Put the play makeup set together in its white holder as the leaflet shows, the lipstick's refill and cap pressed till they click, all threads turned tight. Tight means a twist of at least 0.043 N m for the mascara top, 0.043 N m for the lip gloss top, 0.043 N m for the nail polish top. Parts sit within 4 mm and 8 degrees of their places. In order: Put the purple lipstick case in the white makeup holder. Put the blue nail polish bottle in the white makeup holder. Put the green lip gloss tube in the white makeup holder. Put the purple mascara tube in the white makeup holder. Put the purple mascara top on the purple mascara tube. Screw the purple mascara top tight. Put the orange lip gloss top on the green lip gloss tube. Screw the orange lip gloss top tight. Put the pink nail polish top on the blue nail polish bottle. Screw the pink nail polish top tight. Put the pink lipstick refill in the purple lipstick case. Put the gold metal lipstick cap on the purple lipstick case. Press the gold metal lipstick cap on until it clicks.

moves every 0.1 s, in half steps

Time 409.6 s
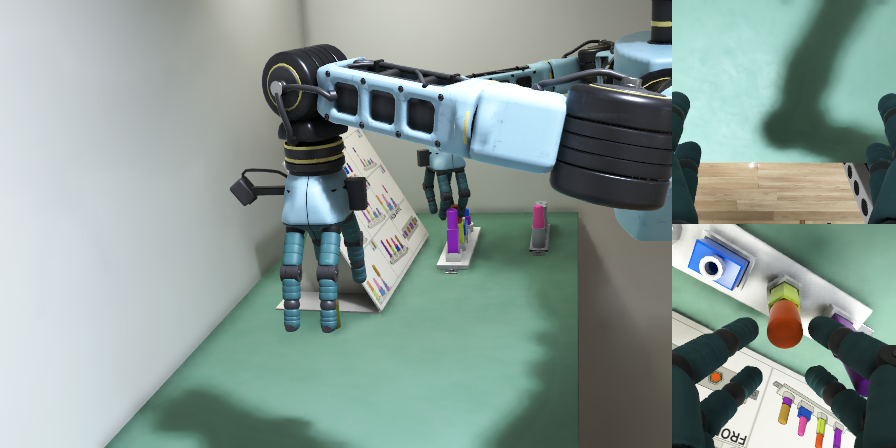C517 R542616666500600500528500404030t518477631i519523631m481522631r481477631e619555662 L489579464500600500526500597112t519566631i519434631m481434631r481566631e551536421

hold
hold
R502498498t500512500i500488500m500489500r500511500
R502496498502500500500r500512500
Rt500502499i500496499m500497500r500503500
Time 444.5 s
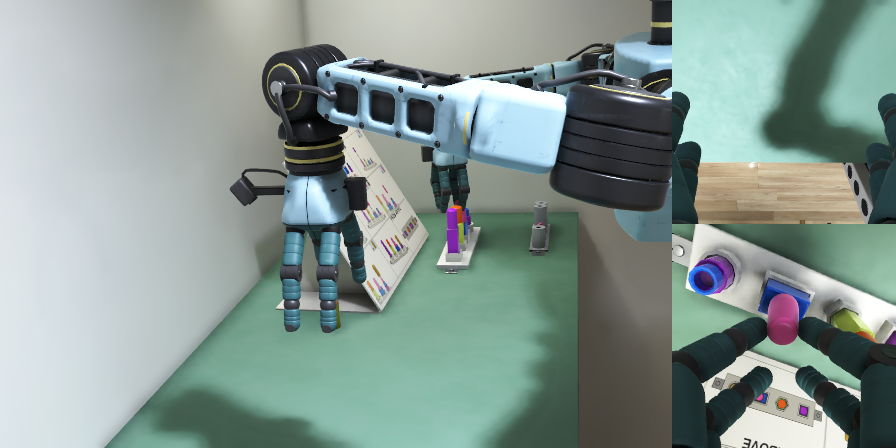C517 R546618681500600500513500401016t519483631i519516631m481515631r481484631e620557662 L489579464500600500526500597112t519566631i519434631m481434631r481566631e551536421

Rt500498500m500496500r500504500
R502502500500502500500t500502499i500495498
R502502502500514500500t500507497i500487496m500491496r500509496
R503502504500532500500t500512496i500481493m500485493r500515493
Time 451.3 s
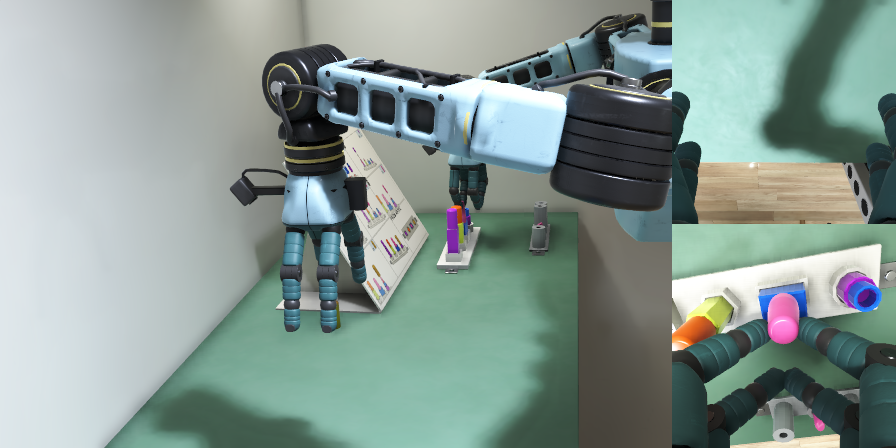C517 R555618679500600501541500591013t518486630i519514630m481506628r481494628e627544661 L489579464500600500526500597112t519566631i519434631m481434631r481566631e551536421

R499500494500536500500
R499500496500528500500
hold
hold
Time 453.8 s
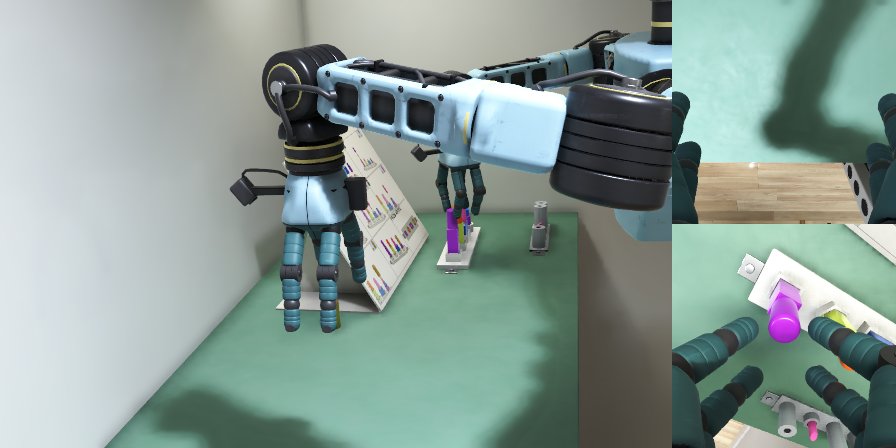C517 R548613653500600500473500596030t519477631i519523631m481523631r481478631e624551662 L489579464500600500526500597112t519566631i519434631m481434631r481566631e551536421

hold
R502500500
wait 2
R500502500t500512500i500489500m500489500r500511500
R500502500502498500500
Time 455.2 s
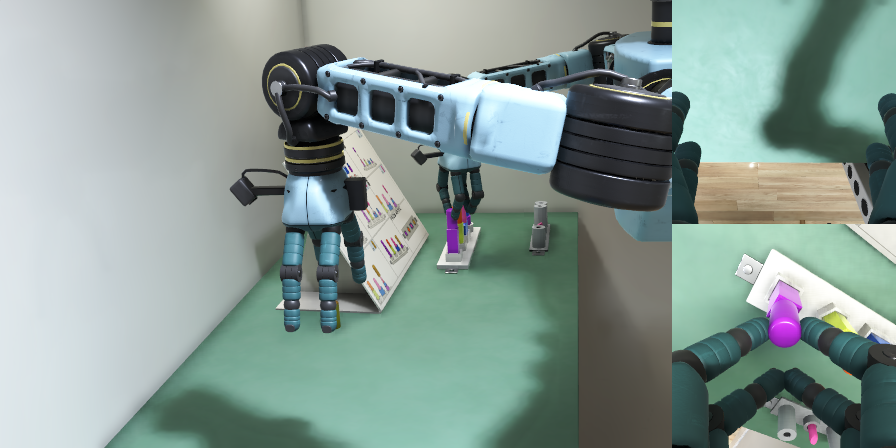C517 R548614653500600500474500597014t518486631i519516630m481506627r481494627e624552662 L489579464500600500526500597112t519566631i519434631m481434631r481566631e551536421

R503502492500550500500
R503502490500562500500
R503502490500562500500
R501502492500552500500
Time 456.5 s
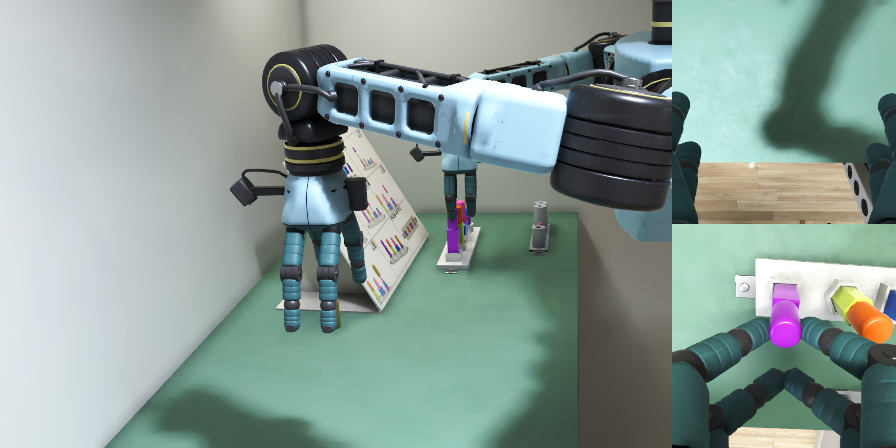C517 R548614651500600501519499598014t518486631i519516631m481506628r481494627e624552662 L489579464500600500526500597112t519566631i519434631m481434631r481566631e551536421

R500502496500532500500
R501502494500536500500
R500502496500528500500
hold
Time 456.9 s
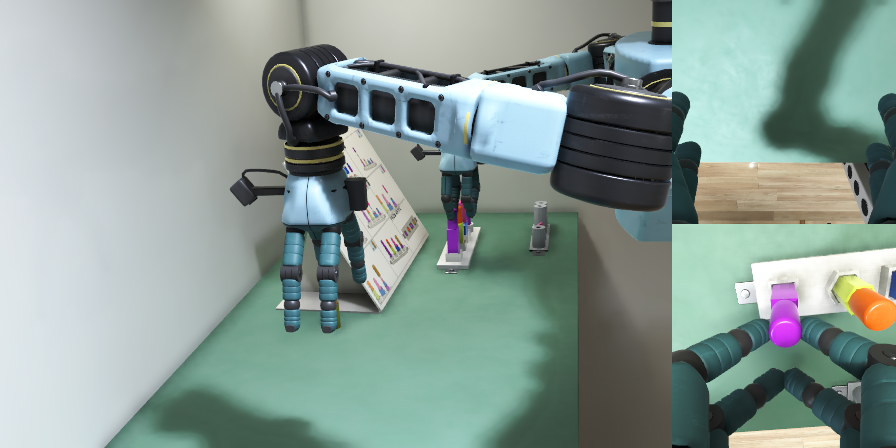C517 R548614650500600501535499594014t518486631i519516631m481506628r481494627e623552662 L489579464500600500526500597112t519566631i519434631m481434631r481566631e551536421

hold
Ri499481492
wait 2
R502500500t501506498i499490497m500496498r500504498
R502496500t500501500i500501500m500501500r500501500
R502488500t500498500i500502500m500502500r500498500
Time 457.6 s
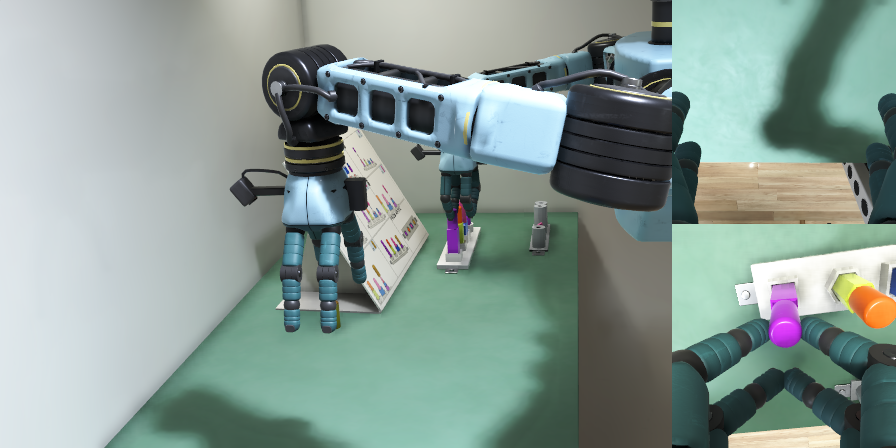C517 R548614650500600501537500593015t518485631i519517631m481507628r481494628e623552662 L489579464500600500526500597112t519566631i519434631m481434631r481566631e551536421

R506474503500492500500t500496500i500504500m500504500r500496500
R517452512500472500500t500489500i500510500m500512502r500487502
R533440524500448500500t501490500m500515503r500485503
R563454544500424500500i500505500m500513502r500487502
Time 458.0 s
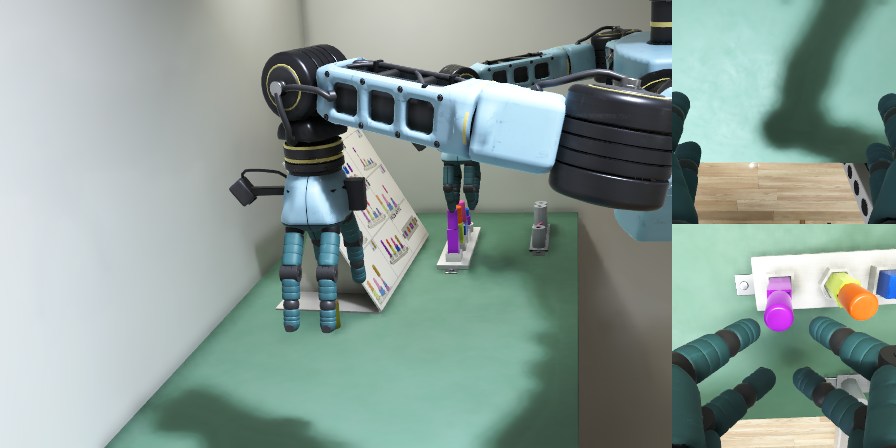C517 R549608652500600501525499597033t518476631i519525631m481516629r481484629e626547662 L488579464500600500526500597112t519566631i519434631m481434631r481566631e551536421

R589482559500406500500t501498500m500509502r500491502e573370467
R608510572500398498500m500505501e576378457
R616528577500394500500e570406452
R615536579498394500500m500502500r500498500e562432455
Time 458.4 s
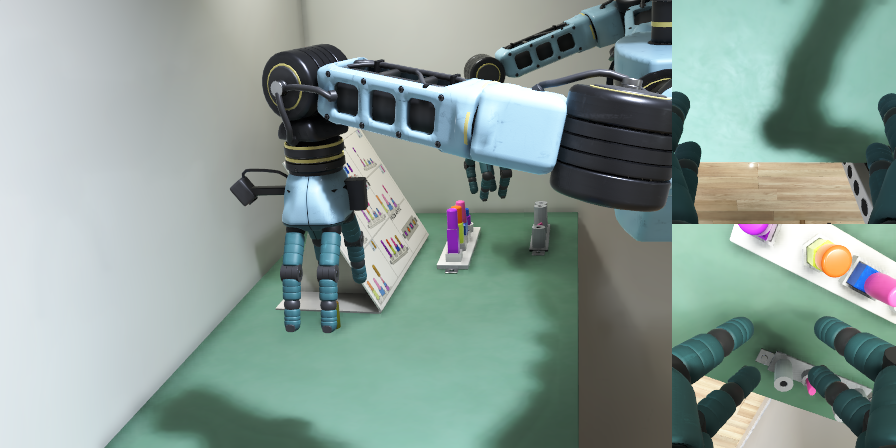C517 R564607662500600501473499596036t519474631i519527631m481525631r481475631e637528656 L489578464500600500526500597112t519566631i519434631m481434631r481566631e551536421

R613540578500392500500
R610542576500392498500
R604548571502392498500
R589564561500394498500
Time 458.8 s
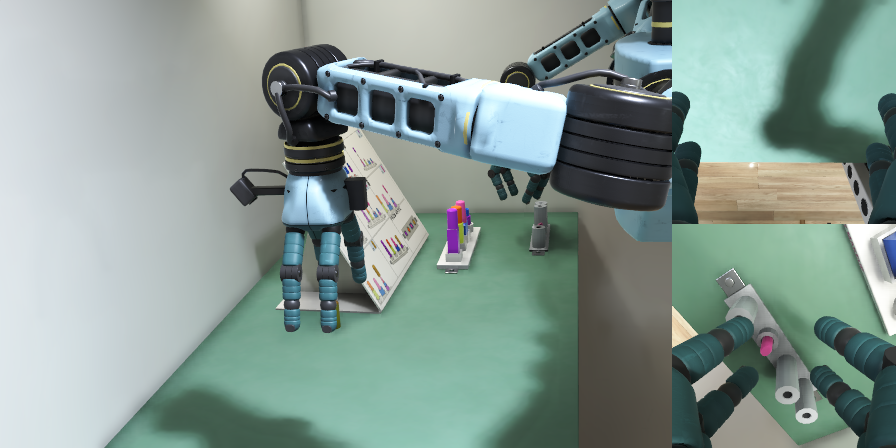C517 R582614674499600500424500565036t519474631i519527631m481526631r481474631e644522650 L489578464500600500526500597112t519566631i519434631m481434631r481566631e550536421

R571578549502402498500
R546580532502430498500
R524572515
R509554505
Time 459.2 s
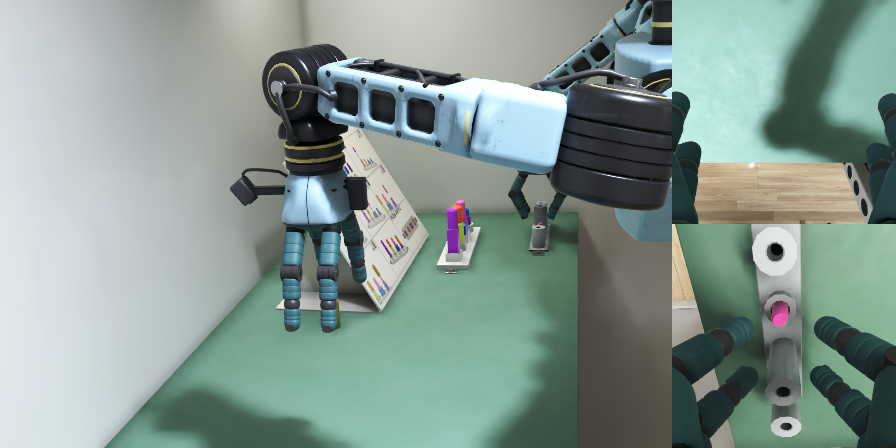C517 R590627680500600500404500528036t519474631i519527631m481526631r481474631e645525651 L489578464500600500526500597112t519566631i519434631m481434631r481566631e550536421

R504538500500494500500
R502522498
hold
hold
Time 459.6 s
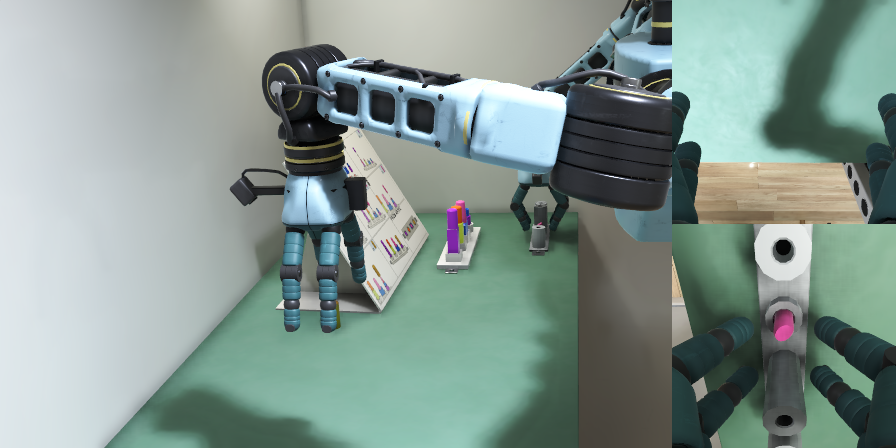C517 R591632680500600500403500525036t519474631i519527631m481526631r481474631e643527653 L489578464500600500526500597112t519566631i519434631m481434631r481566631e550536421

hold
hold
Rt500506501i500497501
hold
Rt500506500i500497501
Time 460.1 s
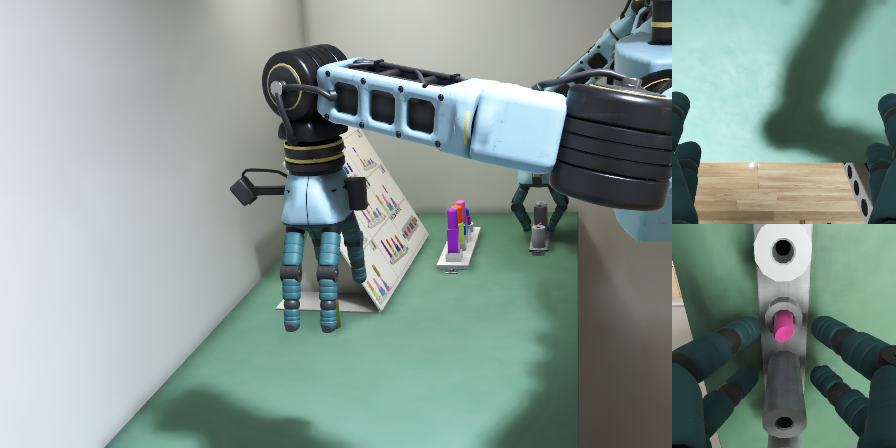C517 R591632680500600500403500525030t519478632i519525632m481526631r481474631e643527653 L489579464500600500526500597112t519566631i519434631m481434631r481566631e550536421

Rt500508499i500497501
Rt500508499i500496500
Ri500496500
Ri500495500
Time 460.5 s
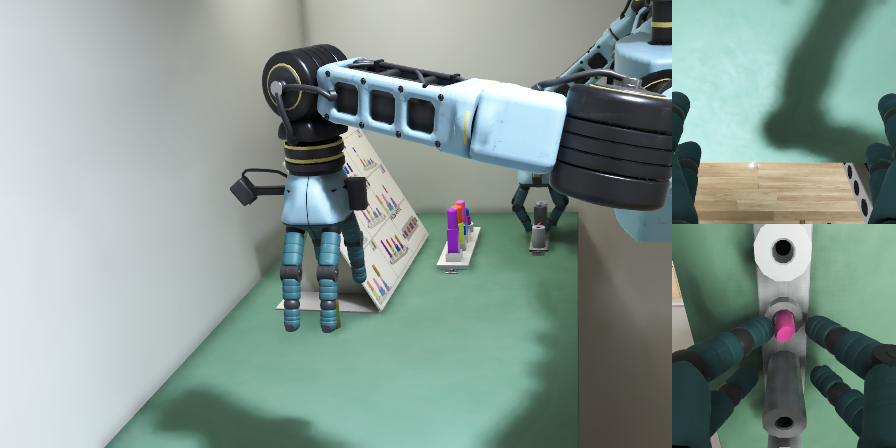C517 R591632680500600500403500525017t519487631i519520632m481526631r481474631e643527653 L489579464500600500526500597112t519566631i519434631m481434631r481566631e550536421

Ri500495500
Ri500495499
Ri500495499
Ri500495499
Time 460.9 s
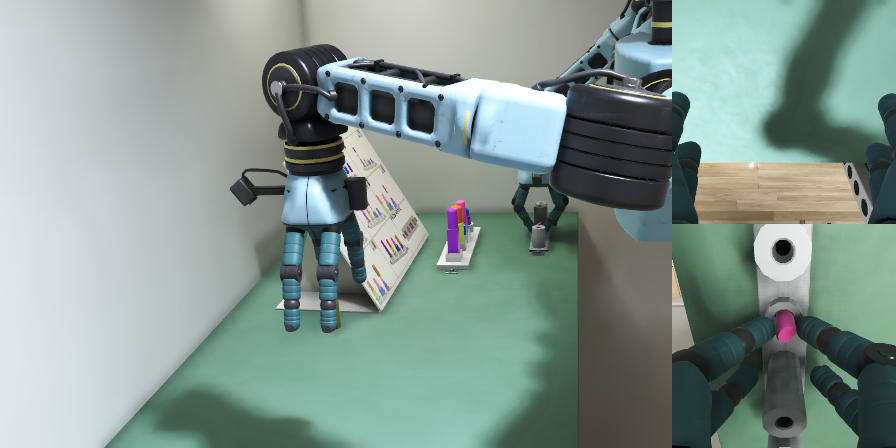C517 R591632680500600500403500525011t519487631i519515632m481526631r481474631e643527653 L489579464500600500526500597112t519566631i519434631m481434631r481566631e550536421

Ri500496499
Ri500496499
Ri500496499
R502498500t500501500i500496500
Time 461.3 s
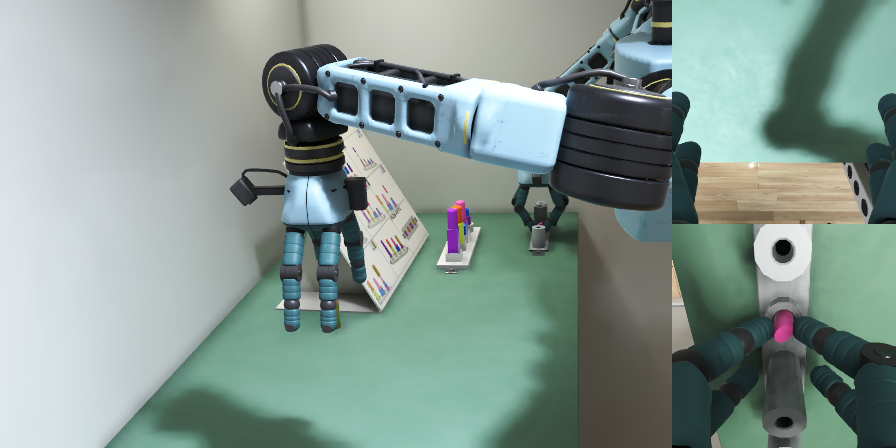C517 R591632680500600500403500525010t519487631i519513631m481526631r481474631e643527653 L489579464500600500526500597112t519566631i519434631m481434631r481566631e550536421

R502490500t500502500i500496500
R502480500t500503499
R500464498t499504499i500495499
R500456498t499504498i500495498
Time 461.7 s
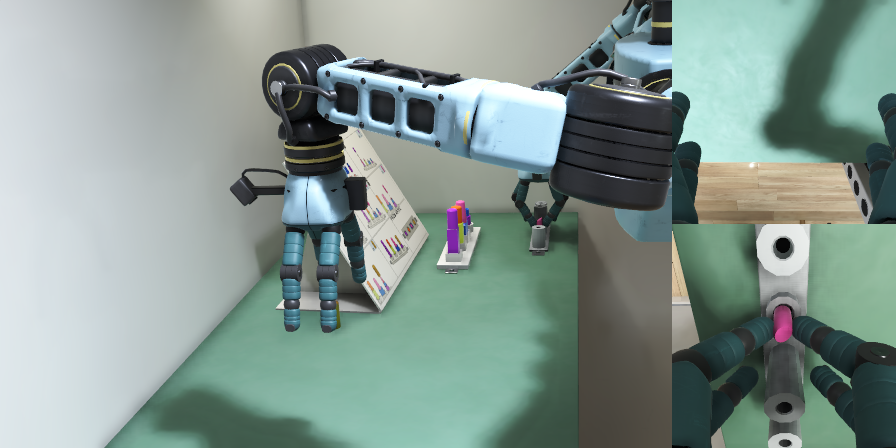C517 R591628681500600500403499525008t518487631i519512632m481526631r481474631e644526652 L489578464500600500526500597112t519566631i519434631m481434631r481566631e550536421

R500462498
R502478498
hold
hold
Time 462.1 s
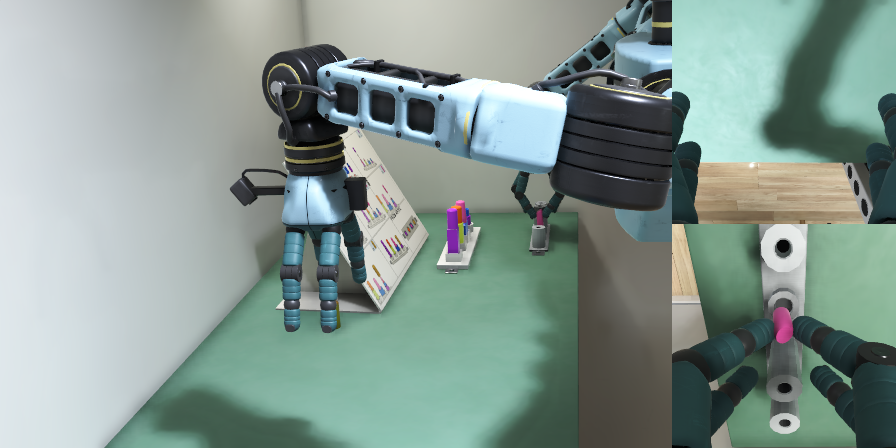C517 R591625680500600500403500525008t518488631i519512632m481526631r481474631e645524651 L489579464500600500526500597112t519566631i519434631m481434631r481566631e550536421

hold
R502488500t501499500i500498499m500495500r500505500
R500474500
R491452505m500495500r500505500
R478438511m500495500r500505500
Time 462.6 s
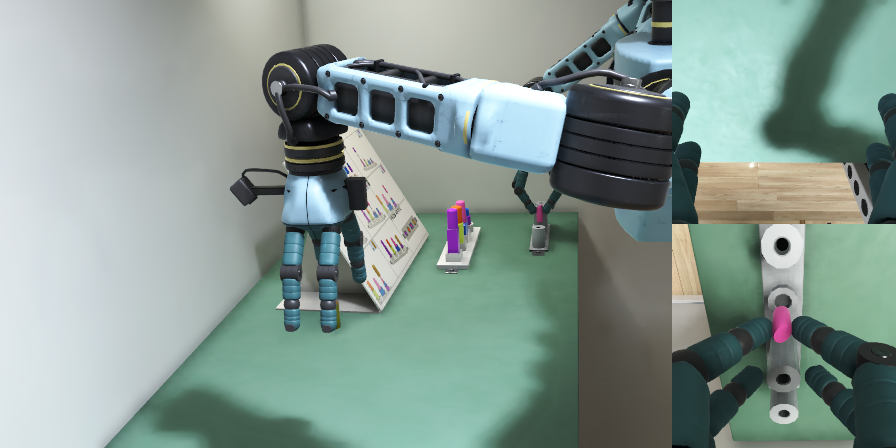C517 R590621681500600500403500525010t519486631i519512632m481522631r481478631e646523650 L489578464500600500526500597112t519566631i519434631m481434631r481566631e550536421

R452440526m500495500r500505500
R426452541m500495500r500505500
R407470553m500495500r500505500
R396482558m500495500r500505500
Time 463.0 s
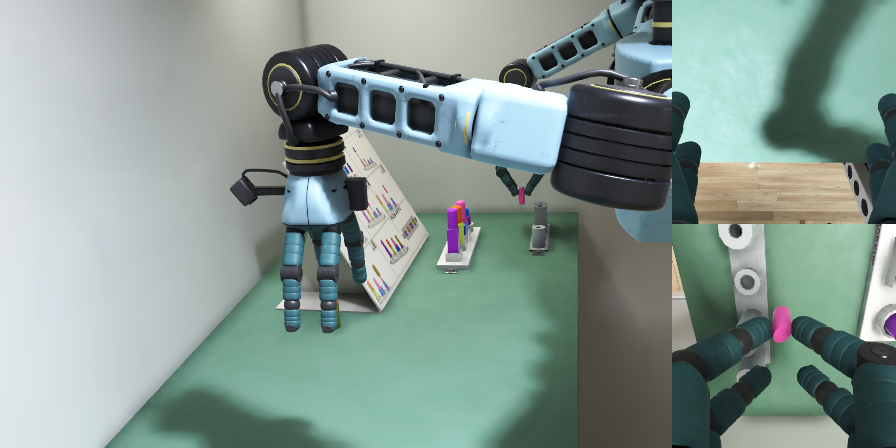C517 R581613686500600500403500525010t519486631i519512632m481516631r481484631e642527653 L489579464500600500526500597112t519566631i519434631m481434631r481566631e550536421

R394488560m500495500r500505500
R394492558502502500500m500495500r500505500
R403502553m500495500r500505500
R416514546502502500500m500495500r500505500
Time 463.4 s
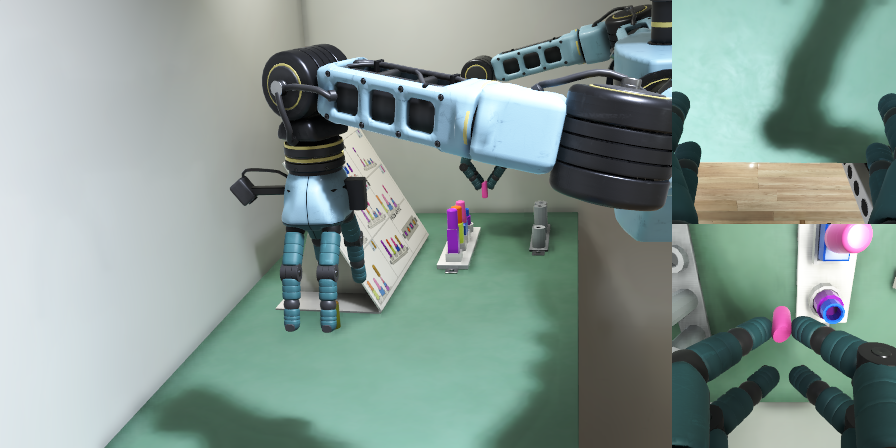C517 R564612696500600500403500525010t519486631i519512632m481510631r481490631e630542661 L489578464500600500526500597112t519566631i519434631m481434631r481566631e551536421

R442526531m500495500r500505500
R466530518m500495500r500505500
R487524508t500512495i500481491m500484491r500516491
Rt500523488i500465477m500468477r500531477
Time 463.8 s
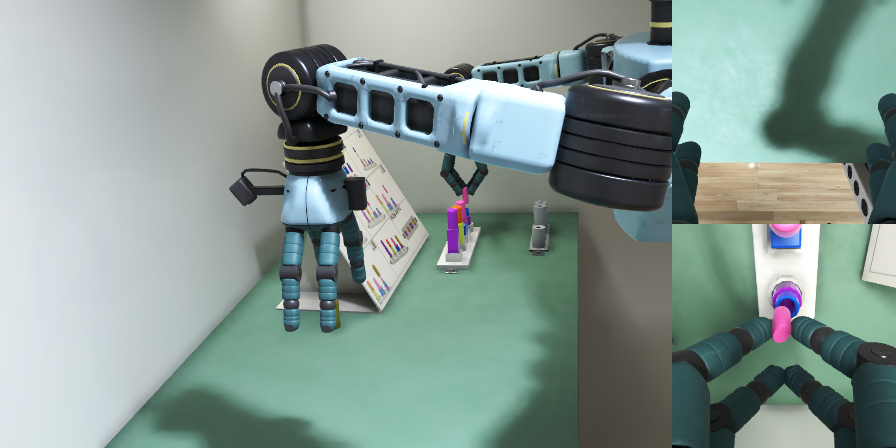C517 R556616700500600500403500526007t519487631i519511631m481506631r481494631e622553662 L488579464500600500526500597112t519566631i519434631m481434631r481566631e551536421

R500504500t500531480i500456462m500460462r500540462
Ri500457463m500461464r500539464
Rm500461464
hold
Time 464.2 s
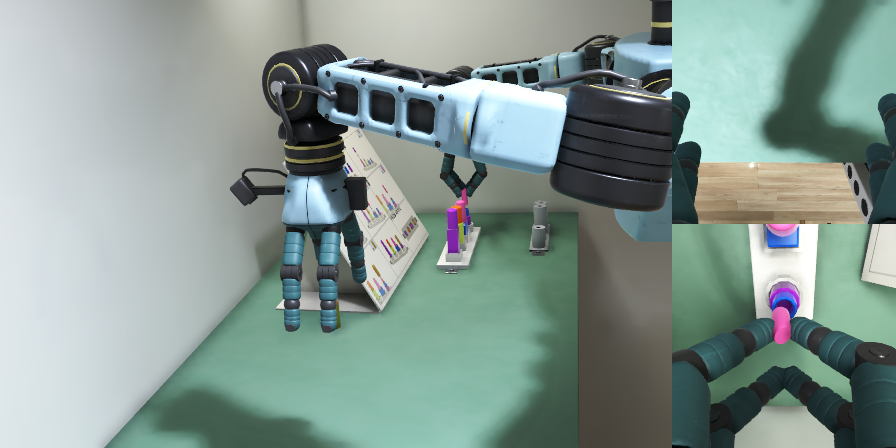C517 R556616701500600500403500526004t519489629i519510631m481505630r481496630e622553662 L489579464500600500526500597112t519566631i519434631m481434631r481566631e551536421

R502500498t500529482
R500506498503500506500
R500512496505500511500
R500516496
R500518496
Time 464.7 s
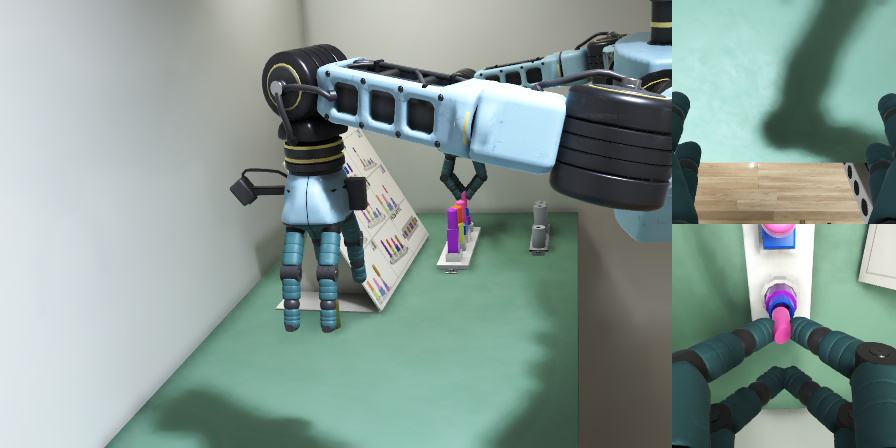C517 R556618700497600502403496526004t519489629i519509631m481505630r481496630e624551662 L489578464500600500526500597112t519566631i519434631m481434631r481566631e551536421

R500522498
R500524498
R502524498
R502522498
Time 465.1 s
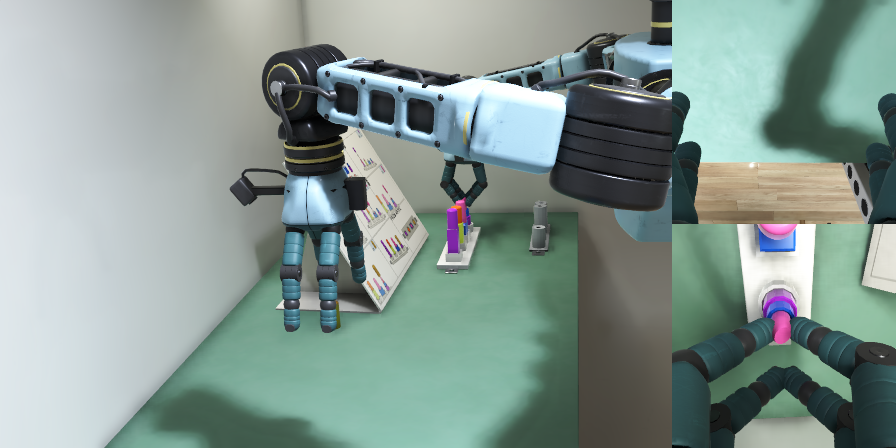C517 R556622700496600502403495526004t519489629i519509631m481505630r481496630e624552662 L488579464500600500526500597112t519566631i519434631m481434631r481566631e551536421

R502520498
R502522498
R502524500
R502526500
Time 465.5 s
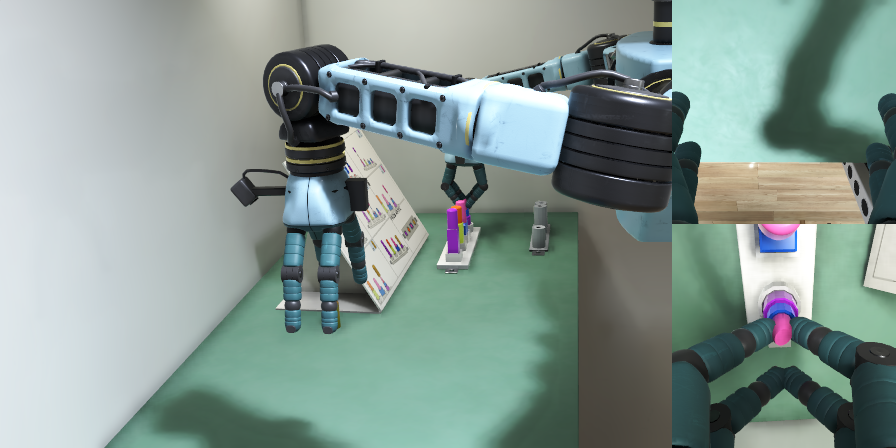C517 R556623700495600503404494526004t518489629i519509631m481505630r481496630e623552662 L489579464500600500526500597112t519566631i519434631m481434631r481566631e550536421

hold
R502524500
R502514500
R502504500
R500494500
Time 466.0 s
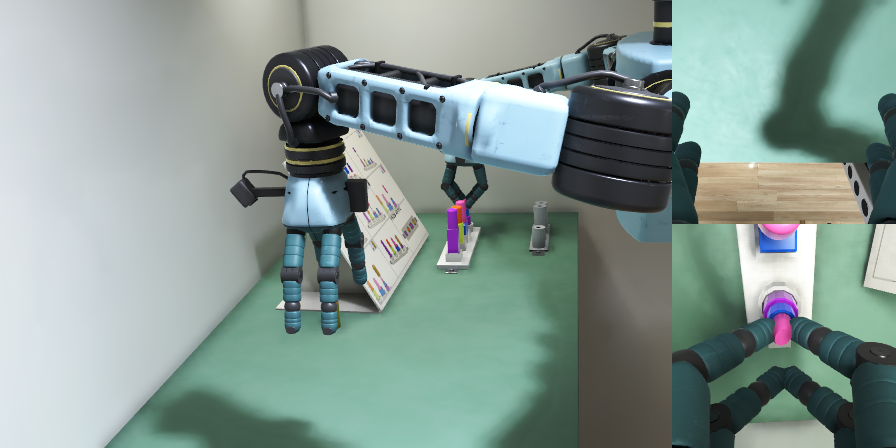C517 R556623700495600502404494526004t518489629i519510631m481505630r481496630e623553662 L489579464500600500526500597112t519566631i519434631m481434631r481566631e550536421

R502486498
R502484498
hold
hold
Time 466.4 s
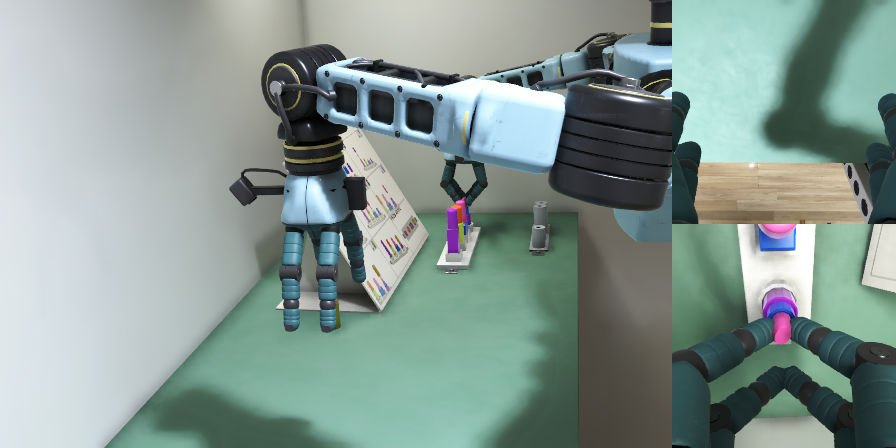C517 R556621700496600502404495526004t519489629i519510631m481505630r481496630e624551662 L488578464500600500526500597112t519566631i519434631m481434631r481566631e551536421

hold
hold
hold
R500508498t500525486i500462471m500466472r500534472
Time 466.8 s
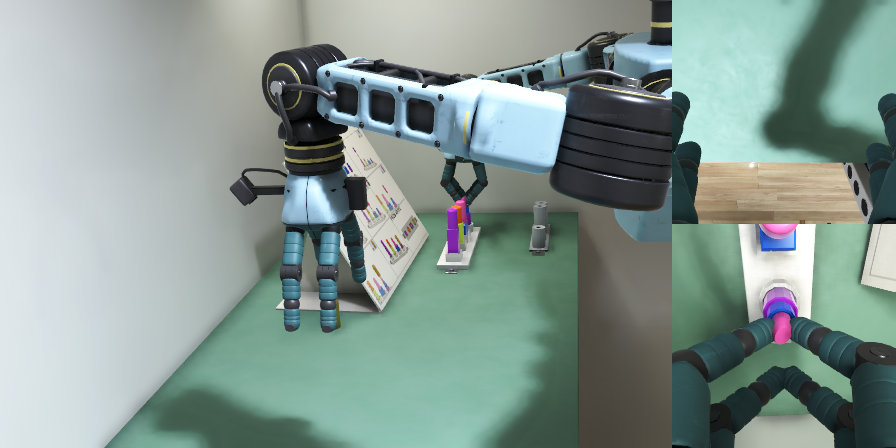C517 R556621700496600503404495526004t519489629i519510631m481505630r481496630e624551662 L489578464500600500526500597112t519566631i519434631m481434631r481566631e551536421

R502516498t500520490i500468479m500472480r500528480
R502516498t500517492i500472483m500476484r500524484
Rt500515494i500475486m500479487r500521487
Rt500513495i500477488m500481489r500519489
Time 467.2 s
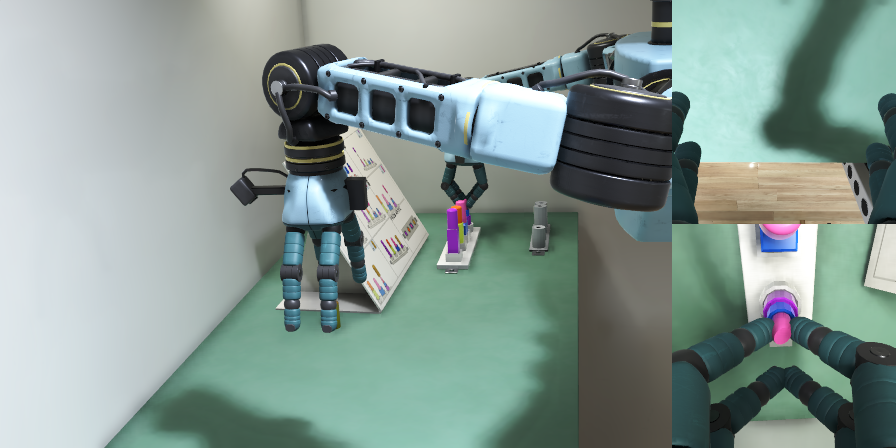C517 R556622700495600503404495526005t519488630i519510631m481505630r481495630e624552662 L489578464500600500526500597112t519566631i519434631m481434631r481566631e551536421

Ri500479489m500482490r500517490
Rt500512495i500480490m500483491r500516491
Rt500511495i500481490m500484491
Rt500508497i500486494m500488494r500512494
Rt500503499i500495498m500496498r500504498
R500502500t500499500i500501500m500501500r500499500
Rt500497500i500503500m500503500r500497500
R500500500t500495500i500505500m500505500r500495500
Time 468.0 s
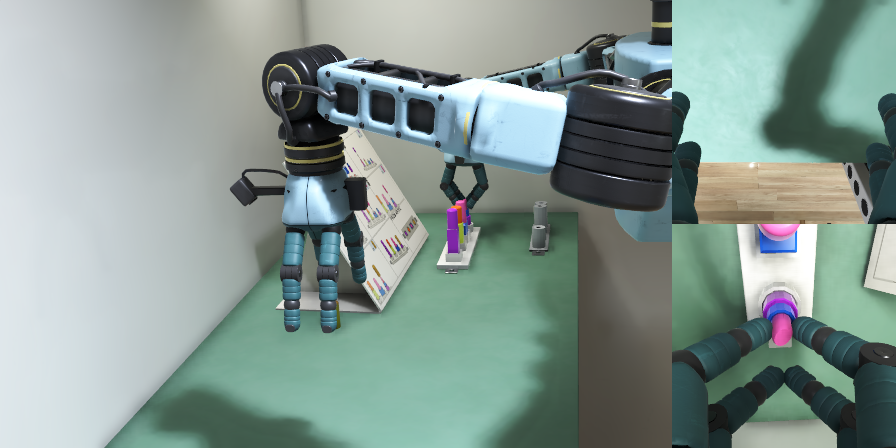C517 R556623700496600502403495526011t518485630i519513631m481508630r481492630e623552662 L489579464500600500526500597112t519566631i519434631m481434631r481566631e550536421

R502488500t500482500i500518499m500520500r500480500
R500470498500496500500t500484501i500516500r500481501
R497440494500484500500t500492501i500511500
R490416485500472500500m500507500r500493500
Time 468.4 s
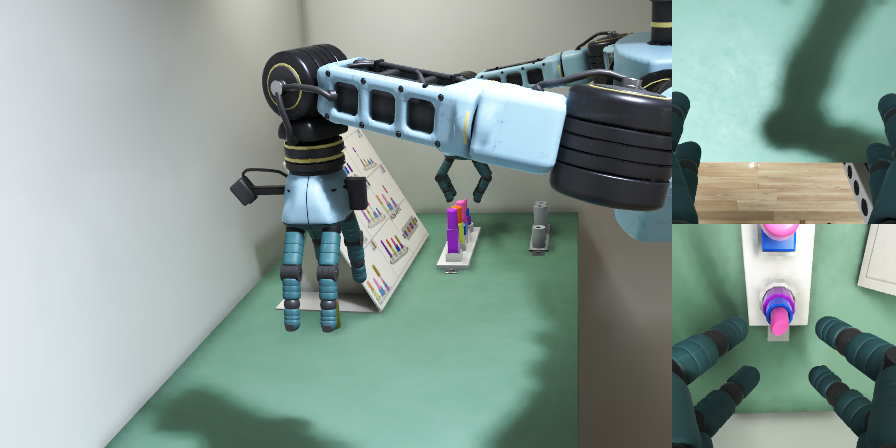C517 R555617700496600502402495522041t518471631i519528631m481526631r481474631e624551662 L489578464500600500526500597112t519566631i519434631m481434631r481566631e551536421

R478396465500460500500t500501500
R465390441500452500500m500502500r500498500
R452402412500448498500
R443422390498446498500
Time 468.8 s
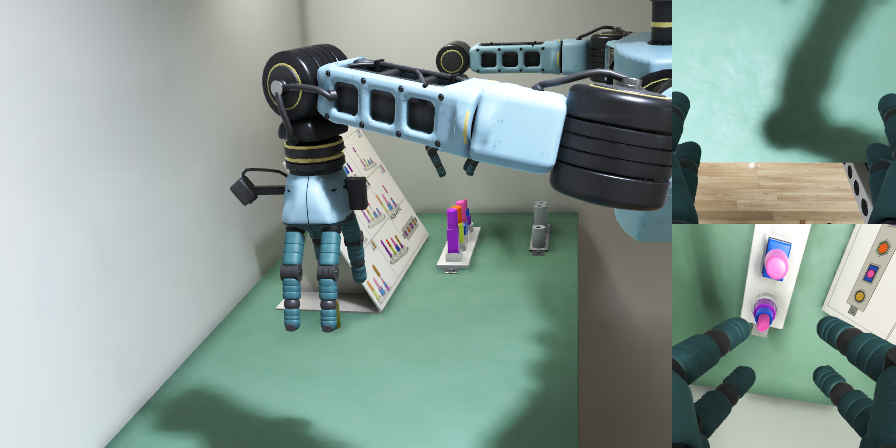C517 R549601690496600501400496496040t518471631i519528631m481528631r481472631e624550662 L489578464500600500526500597112t519566631i519434631m481434631r481566631e551536421

R437448371498446498500
R438464361498446498500
R439476356498444498500e442534499
R444484350500444500500e434536496
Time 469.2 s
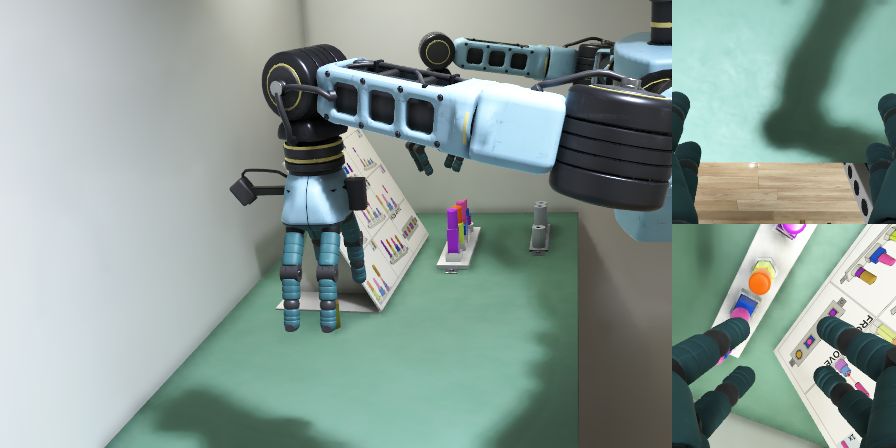C517 R539595669497600500406497467040t518471631i519528631m481528631r481472631e617555662 L488579464500600500526500597112t519566631i519434631m481434631r481566631e551536421

R446486348500444500500
R450488347498444500500
R451490345498446500500
R451490345498446500500e408518479
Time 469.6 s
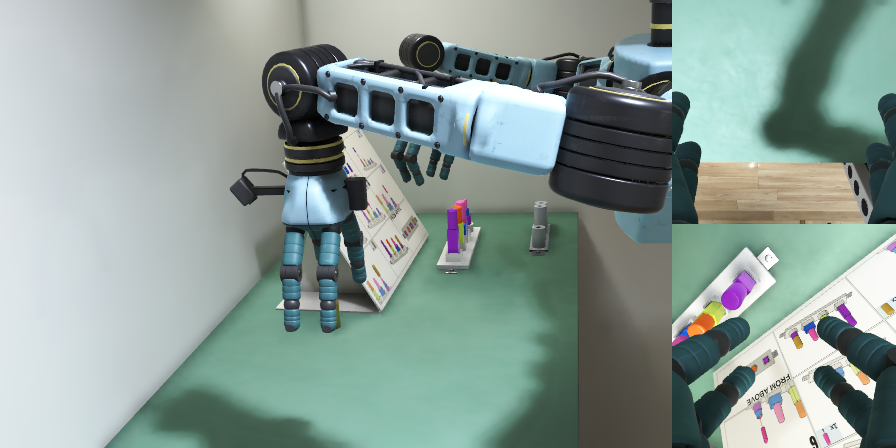C517 R530594645497600499420497440040t518471631i519528631m481528631r481472631e605561661 L489578464500600500526500597112t519566631i519434631m481434631r481566631e551536421

R449490345500446500500e400502474
R448490347500444498500e399480471
R442494350500444498500e388478460
R435496353500444500500e387470452
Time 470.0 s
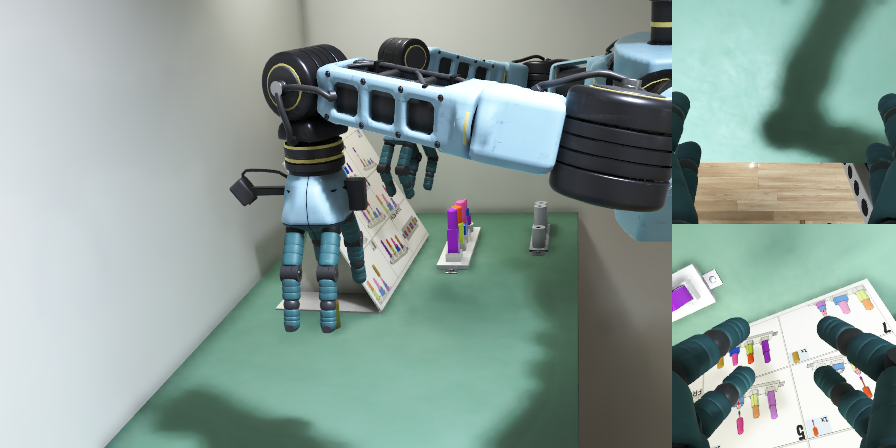C517 R521592621499600499441499419040t518471631i519528631m481528631r481472631e589560656 L489579464500600500526500597112t519566631i519434631m481434631r481566631e551536421

R425500360498446500500e381480435
R411504368498446500500e381482421
R398512383500446500500
R386522395500446500500
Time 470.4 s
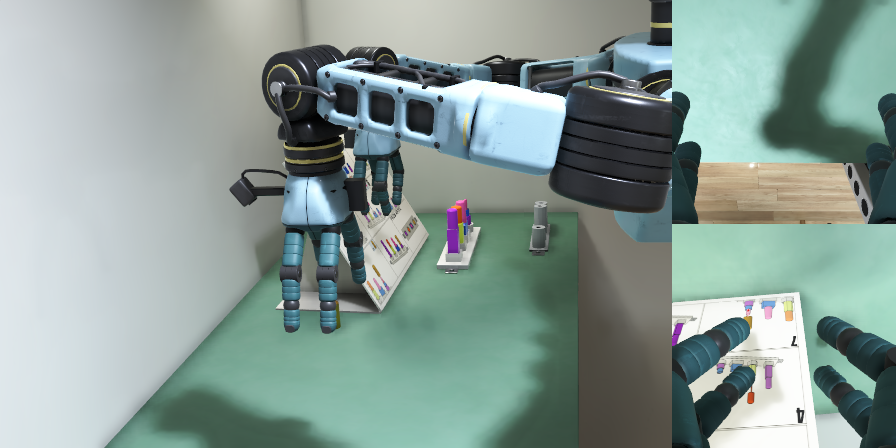C517 R506593601500600499468499405040t518471631i519528631m481528631r481472631e570557645 L488579464500600500526500597112t519566631i519434631m481434631r481566631e551536421

R380540413500446502500
R380558429500446502500
R391584448500444504500
R408604463501446504500
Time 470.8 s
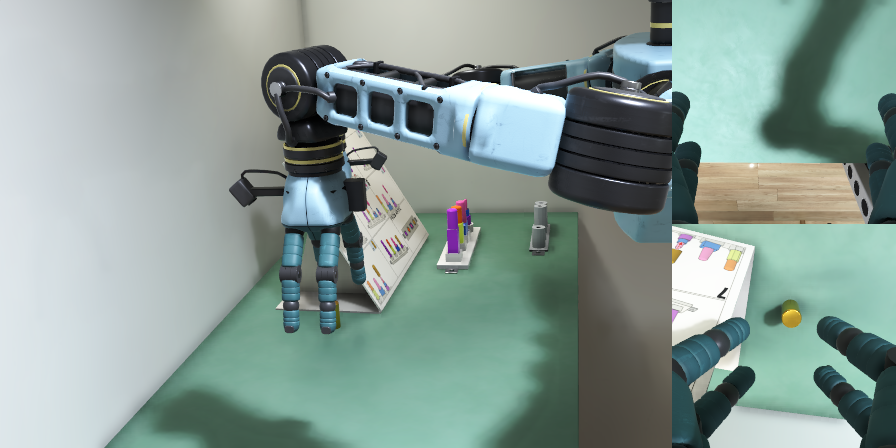C517 R487603590502600499498499400040t518471631i519528631m481528631r481472631e555557628 L488579464500600500526500597112t519566631i519434631m481434631r481566631e551536421

R432614478501450504500
R457614487501454504500
R477596493500464504500
R490574499500474504500
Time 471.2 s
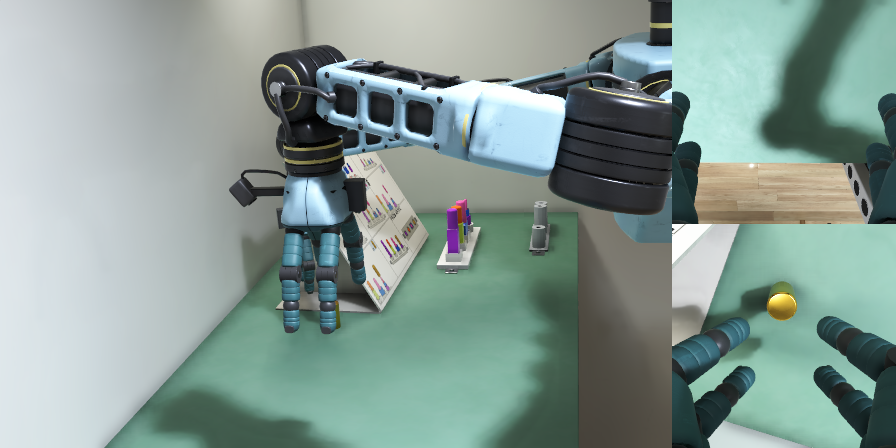C517 R480619587501600500522500402040t518471631i519528631m481528631r481472631e551562616 L488579464500600500526500597112t519566631i519434631m481434631r481566631e551536421

R498544502
R502522502
hold
R502502500500498500500
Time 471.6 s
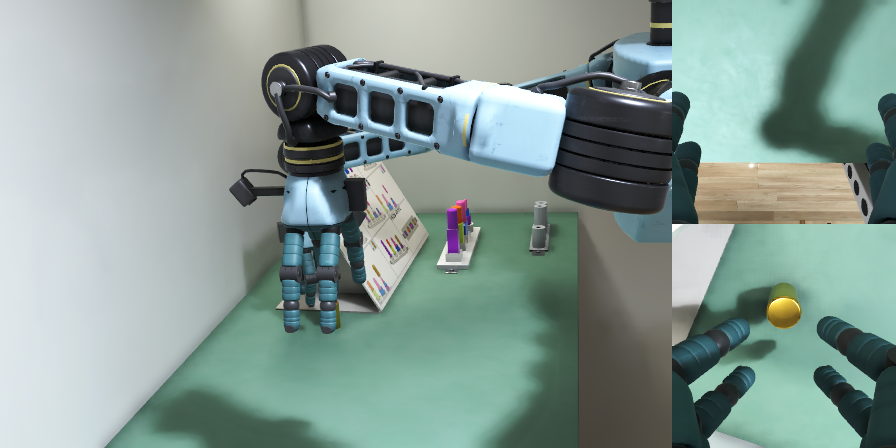C517 R480624587500600500526500403040t518471631i519528631m481528631r481472631e551564615 L488579464500600500526500597112t519566631i519434631m481434631r481566631e551536421

hold
hold
hold
R504516502
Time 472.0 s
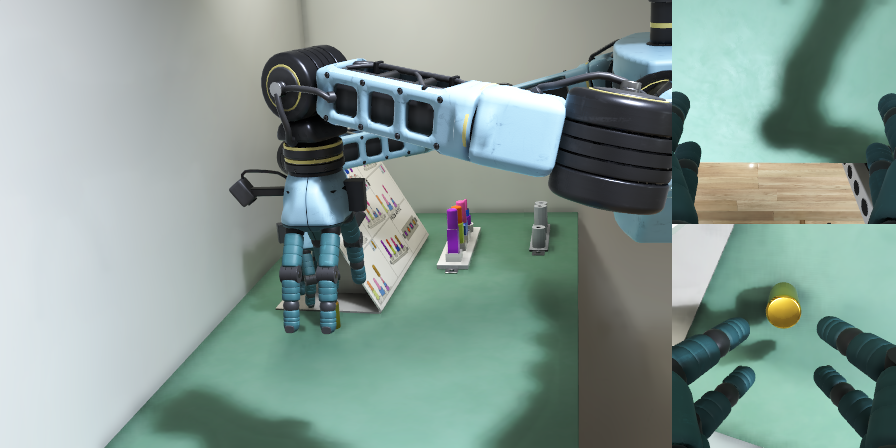C517 R479624587500600500527500404040t518471631i519528631m481528631r481472631e551564615 L488579464500600500526500597112t519566631i519434631m481434631r481566631e551536421

R506530503500500502500
R508540503
R508538503
R506526503
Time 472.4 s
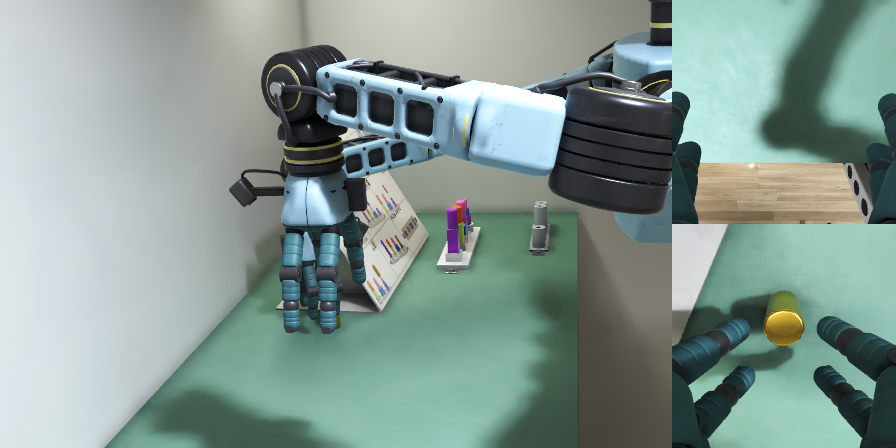C517 R480630587500600500527500404040t518471631i519528631m481528631r481472631e552567614 L488579464500600500526500597112t519566631i519434631m481434631r481566631e551536421

hold
hold
hold
hold
R502500500t500506500i500494500m500495500r500506500
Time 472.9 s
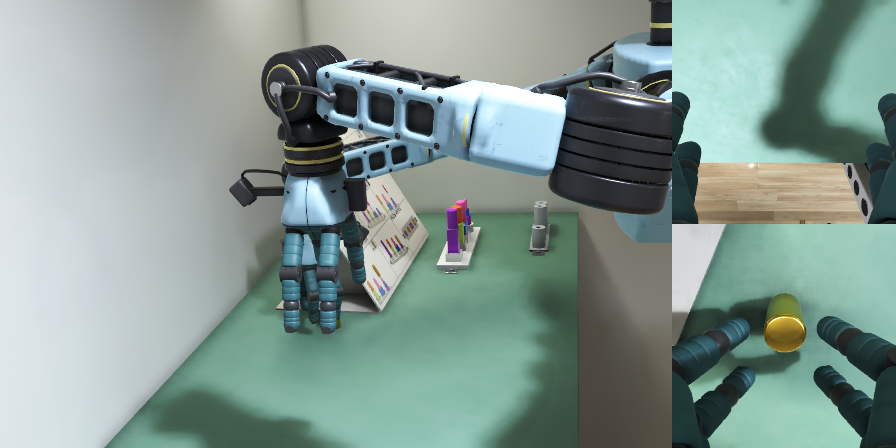C517 R480631587500600500527500404040t518472631i519528631m481528631r481472631e552568614 L488579464500600500526500597112t519566631i519434631m481434631r481566631e551536421

R502502500502502500500t500512500i500488500m500488500r500512500
Rt500512500i500488500r500512500
Rt500512500i500488500m500488500r500512500
R504498502500500500500t500501499i500497499m500498499r500503499
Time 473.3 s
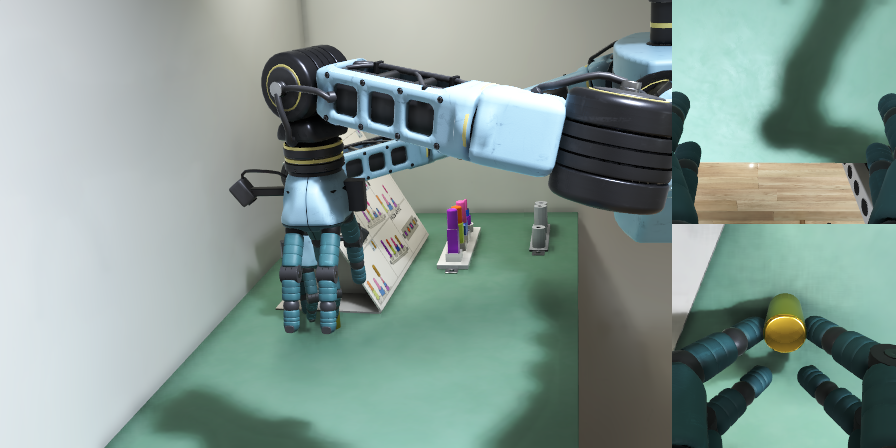C517 R480631587500600501526501403020t518483632i519519632m481516631r481485631e552568614 L488579464500600500526500597112t519566631i519434631m481434631r481566631e551536421

Rt500504498i500490496m500494498r500506497
Rt500508496i500484493m500490495r500510495
Rt500510496i500484493m500489495r500511495
Rt500512496i500483494m500490496r500510496
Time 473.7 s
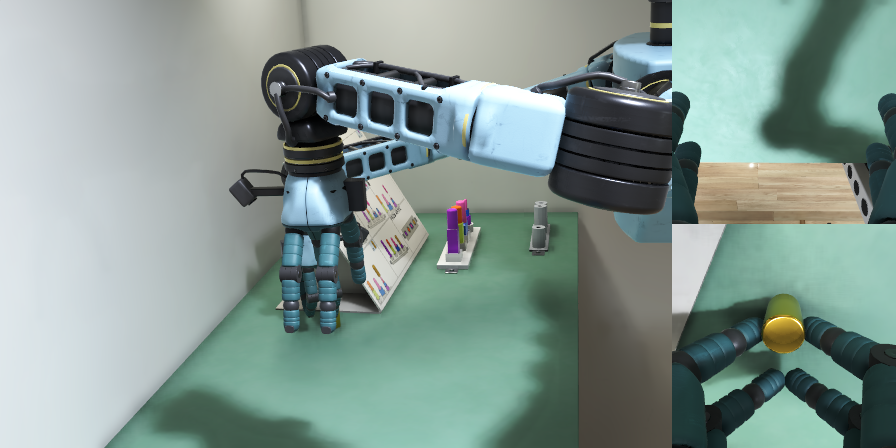C517 R480631587500600501526501403019t518482631i519517631m481507627r481494627e552568614 L488579464500600500526500597112t519566631i519434631m481434631r481566631e551536421

Rm500495498
R504488500
R504472500i500482493
R504442502
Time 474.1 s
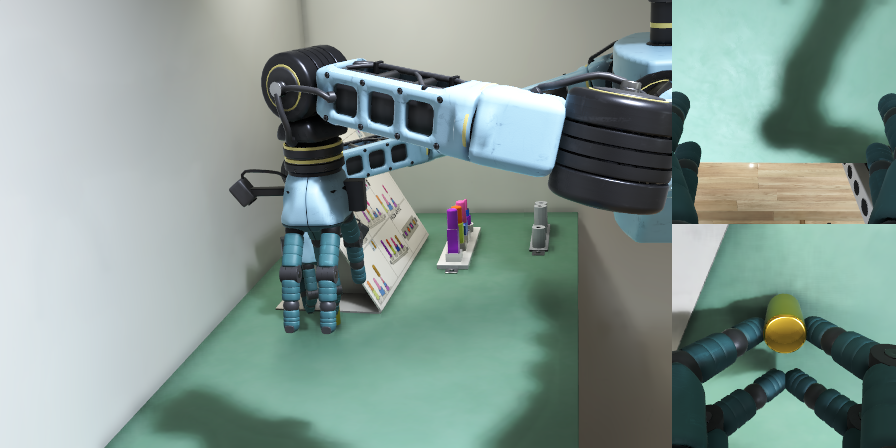C517 R480629587500600501526501403019t518483631i519518631m481507627r481494627e552567614 L488579464500600500526500597112t519566631i519434631m481434631r481566631e551536421

R503414504500502500500
R507384509
R510366515500504500500
R519356526500504500500
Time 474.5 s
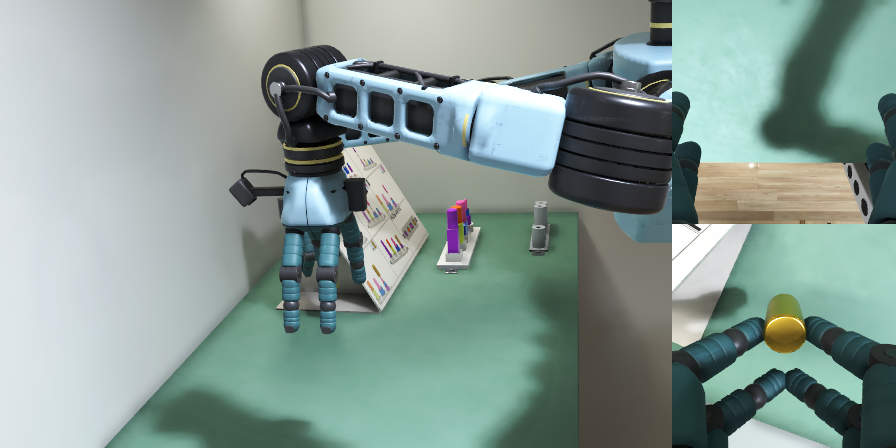C517 R481611588499600501525501403019t518483631i519518631m481507627r481494627e552561618 L488579464500600500526500597112t519566631i519434631m481434631r481566631e551536421

R525356539
R539368559500504500500e519448557
R553386579e533456573
R566416601498504498500e550466589
